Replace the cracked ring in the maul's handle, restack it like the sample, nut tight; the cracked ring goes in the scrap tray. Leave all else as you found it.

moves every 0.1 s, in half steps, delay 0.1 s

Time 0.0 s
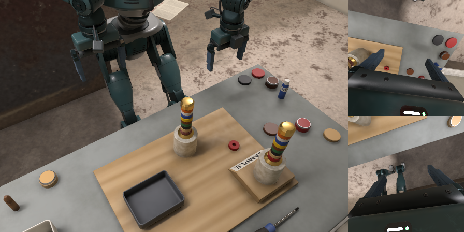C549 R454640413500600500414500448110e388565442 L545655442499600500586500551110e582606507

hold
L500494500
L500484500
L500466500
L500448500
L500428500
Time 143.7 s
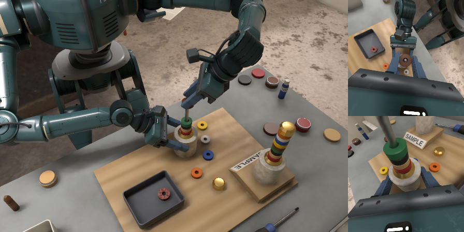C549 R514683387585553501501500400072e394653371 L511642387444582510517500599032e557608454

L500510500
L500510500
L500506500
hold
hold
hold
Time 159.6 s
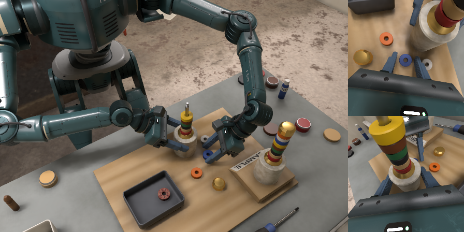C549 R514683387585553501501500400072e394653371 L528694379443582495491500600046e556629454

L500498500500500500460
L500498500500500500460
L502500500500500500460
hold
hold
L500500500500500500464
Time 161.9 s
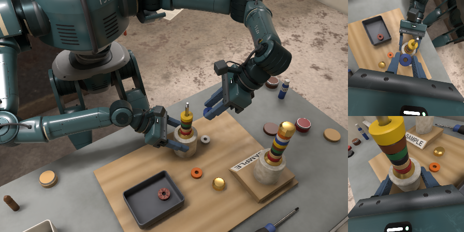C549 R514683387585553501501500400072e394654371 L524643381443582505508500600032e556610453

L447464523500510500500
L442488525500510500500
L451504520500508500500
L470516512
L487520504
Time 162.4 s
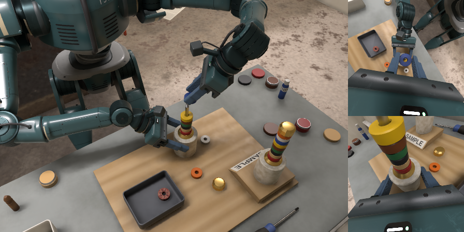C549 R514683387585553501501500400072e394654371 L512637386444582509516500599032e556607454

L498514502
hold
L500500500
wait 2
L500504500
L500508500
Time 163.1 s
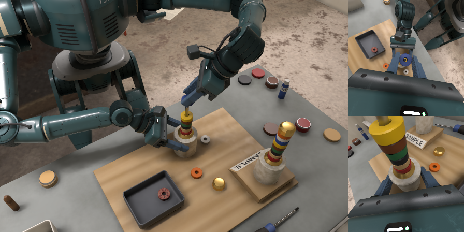C549 R514683387585553501501500400072e394654371 L511640387444582509516500599032e557608454

L500510500
L500510500
L500510500
L500510500
L500510500
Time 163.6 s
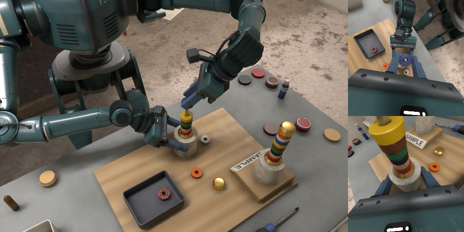C549 R514683387585553501501500400072e394654371 L510642387444582509516500599032e557609454

L500510500
L500510500
L500508500
L500504500
hold
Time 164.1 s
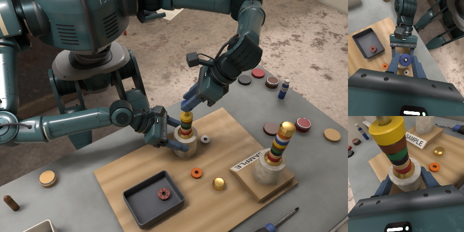C549 R514683387585553501501500400072e394654371 L510645387444582509516500599032e557611454

hold
L500510500
L500520500
L502530500
L502534500e502508502
L500528500e502506502
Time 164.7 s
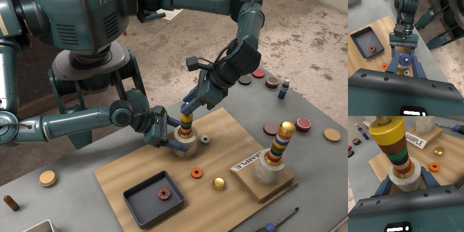C549 R514683387585553501501500400072e394654371 L510649387444582509516500599032e557612455

L500516500e500500500
hold
L500500500500500500514
L500500500
hold
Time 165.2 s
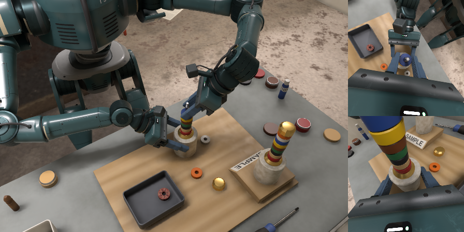C549 R514683387585553501501500400072e394653371 L511653387444582509516500599032e557613455

hold
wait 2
L504492499500500500504
L510482497
L529472496
L545472494
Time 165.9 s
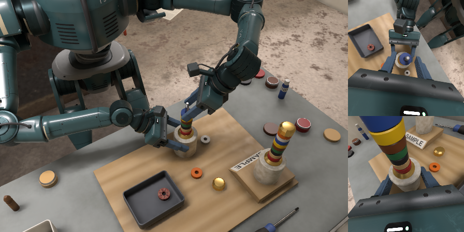C549 R514683387585553501501500400072e394653371 L512651386444582510516500599050e557612455

L549486496500498500500
L544508502500496500500
L533538508500490500500
L522564515500484500500
L516582520500482500500
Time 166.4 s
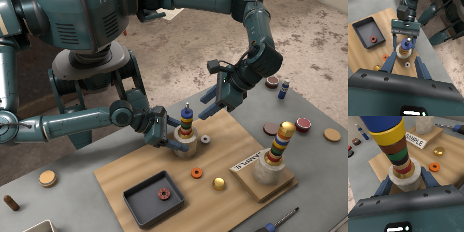C549 R514683387585553501501500400072e394653371 L522649386443582508514500599050e558613457

L515590524500482500500
L515594524500482500500
L513592524500482500500e507524537
L510582517500484500500
L504568513500490500500
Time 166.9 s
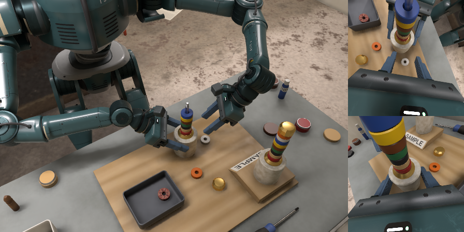C549 R514683387585553501501500400072e394653371 L527672392442582498497500600050e561621468

L499550506500494500500
L498532502
L498514500
hold
hold
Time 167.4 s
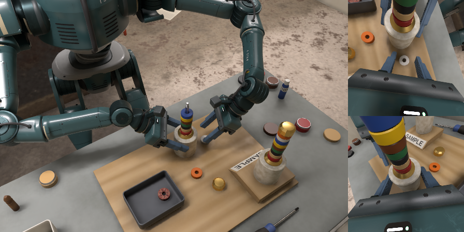C549 R514683387585553501501500400072e394653371 L527687394442582494490500599050e561625470

L500506500500500498496
L500512500
L500522500
L500528500
L500526500
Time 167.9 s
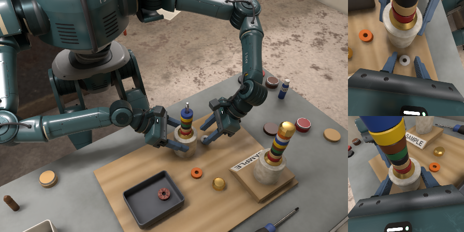C549 R514683387585553501501500400072e394653371 L527690394443582494490500599046e561626470

L500518500
hold
L500502500
L500500500500500500460
L500500500500500500460
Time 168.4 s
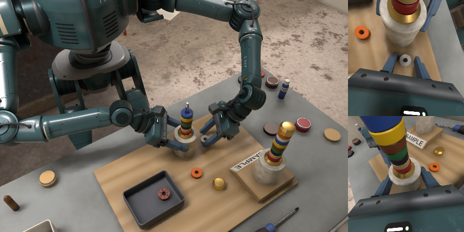C549 R514683387585553501501500400072e394653371 L527693394443582494490500599046e561627469

L500500500500500500460
L500500500500500500467
hold
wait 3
L500490500
L500474500
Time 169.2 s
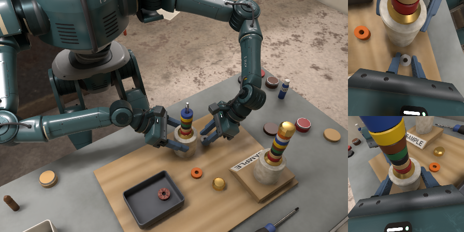C549 R514683387585553501501500400072e394653371 L527693394443582495490500599030e561627469

L500450500500502500500
L498430500
L498414498500506500500e504468502
L496402498500510502500e502462496
L494398499500512502500
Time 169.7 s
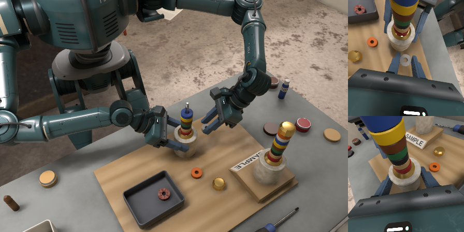C549 R514683387585553501501500400072e394653371 L527676394443582496493500600030e561622470

L492398499500512500500
L494398499500512500500
L492400499502514500500
L489402495502514500500
L479410489500514500500
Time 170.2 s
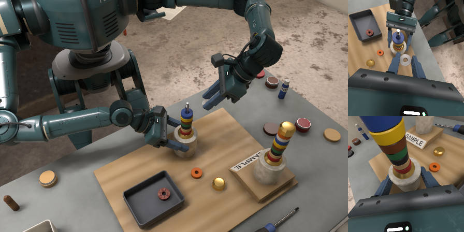C549 R514683387585553501501500400072e394653371 L525648394443582503505500600030e561613467

L462438483500512500500e487470462
L448466477500510502500
L445490475500508502500
L452506478500506500500
L470516486500504500500
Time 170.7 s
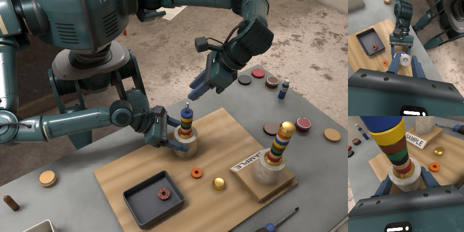C549 R514683387585553501501500400072e394653371 L513636388443582509515500599030e558607457

L487518492
L496514498
L500506500
hold
hold
hold
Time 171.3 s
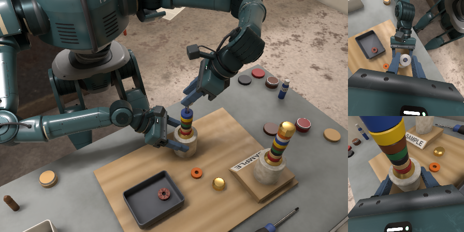C549 R514683387585553501501500400072e394653371 L510640387443582509516500599030e557608454

L500504500
L500508500
L500510500
L500510500
L500510500
L500510500
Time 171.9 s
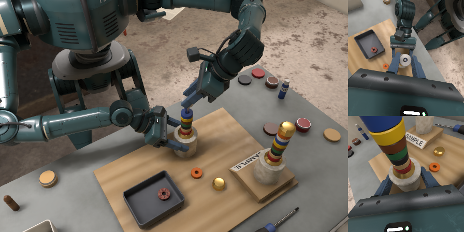C549 R514683387585553501501500400072e394653371 L510641387443582510516500599030e557609454

L502510500
L502510500
L500510500
L500508500
L500506500
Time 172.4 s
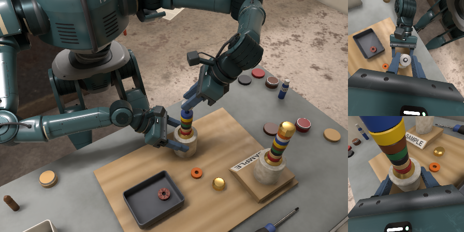C549 R514683387585553501501500400072e394653371 L510644387443582509516500599030e557610454

hold
hold
hold
L500506500
L500512500
L500518500
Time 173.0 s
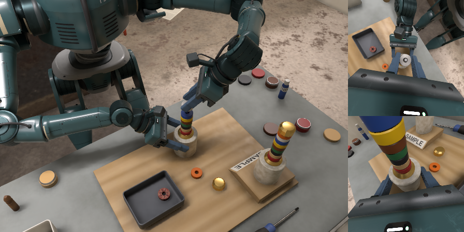C549 R514683387585553501501500400072e394653371 L510645387443582510516500599030e557611454

L500520500
L502516500
L502510500
L500504500
L500502500500500500516
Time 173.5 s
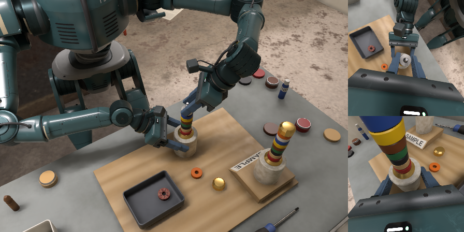C549 R514683387585553501501500400072e394653371 L510649387443582510516500599030e557613455

hold
hold
hold
hold
hold
L504490499500500500504
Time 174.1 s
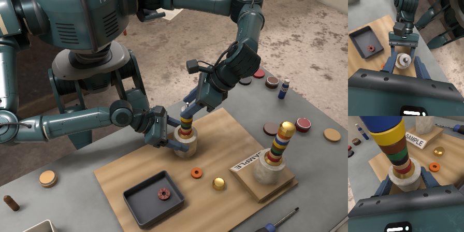C549 R514683387585553501501500400072e394653371 L510650387443582510516500599046e557613455

L512478498
L533472494
L550474490e498480500
L549492482500498500500e497490496
L534516474500494498500
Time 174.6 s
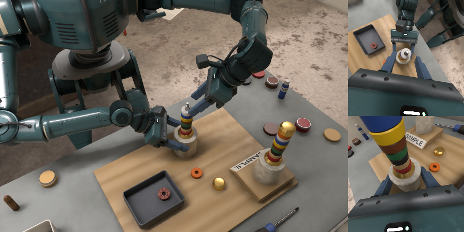C549 R514683387585553501501500400072e394653371 L516645386443582509516500599050e557610454

L514550466500490498500
L501574458500484500500
L496586453500482500500
L494590451498482500500
L492594449498482500500
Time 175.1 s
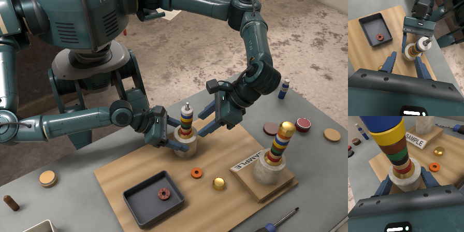C549 R514683387585553501501500400072e394653371 L521658376443582503505500600050e555616449

L494594451500484500500
L493586459500486500500
L492574471498488498500e484524480
L494554483
L495534493
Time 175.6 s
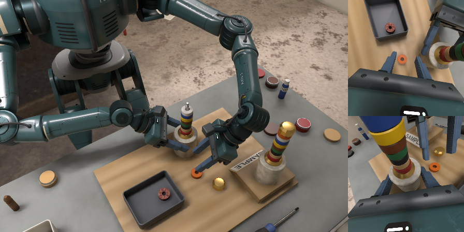C549 R514683387585553501501500400072e394653371 L519682364443582495491500600050e549626441

L498516500
hold
hold
hold
L500506498500500500496
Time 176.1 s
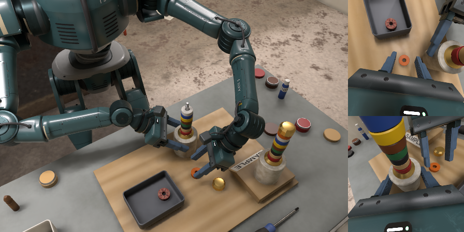C549 R514683387585553501501500400072e394653371 L518687363443582494491500600050e548628440

L500512498
L500522500
L500528500
L500526500
L500518500
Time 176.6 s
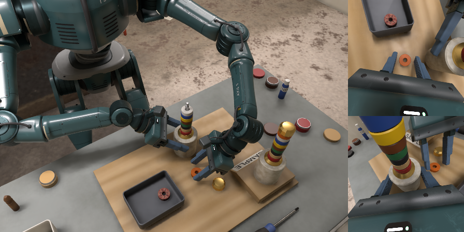C549 R514683387585553501501500400072e394653371 L518692363443582494491500600046e547630439

L500508500
hold
L500500500500500500460
L500500500500500500460
L500500500500500500460
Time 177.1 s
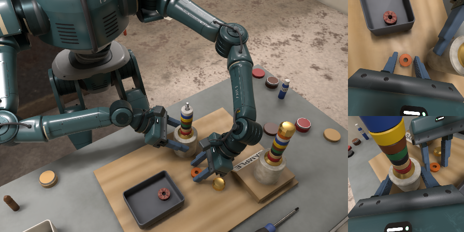C549 R514683387585553501501500400072e394653371 L518693363443582494491500600039e547631439

L500500500500500500466
hold
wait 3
L500490500
L500474502
L500450502
